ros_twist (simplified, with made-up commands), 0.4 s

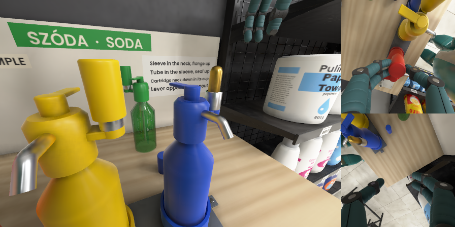R 497 -194 366, 0 1 -100, 98 -18 0, 59, tips 0 -39 145, 12 38 147, -12 37 147. L 286 209 298, 0 0 -100, -77 -64 0, 25, tips 0 21 145, 12 -22 146, -12 -21 146. Base. Camera 200 -1 300, 93 -1 -37, -1 -100 0

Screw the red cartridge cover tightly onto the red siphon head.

right_twist: {linear: {x: 0.000, y: 0.000, z: 0.000}, angular: {x: 0.00, y: 0.00, z: 0.00}}
right_gripper: {position: 0.060}
right_thumb: {thumb_x: 0.000, thumb_y: 0.000, thumb_z: 0.000}
right_index: {index_x: 0.000, index_y: 0.000, index_z: 0.000}
right_middle: {middle_x: 0.000, middle_y: 0.000, middle_z: 0.000}
left_twist: {linear: {x: 0.002, y: 0.003, z: -0.001}, angular: {x: -0.01, y: -0.01, z: -1.96}}
left_gripper: {position: 0.010}
left_thumb: {thumb_x: 0.000, thumb_y: 0.000, thumb_z: 0.000}
left_index: {index_x: 0.000, index_y: 0.000, index_z: 0.000}
left_middle: {middle_x: 0.000, middle_y: 0.000, middle_z: 0.000}
cmd_vel: {linear: {x: 0.000, y: 0.000}, angular: {z: 0.000}}
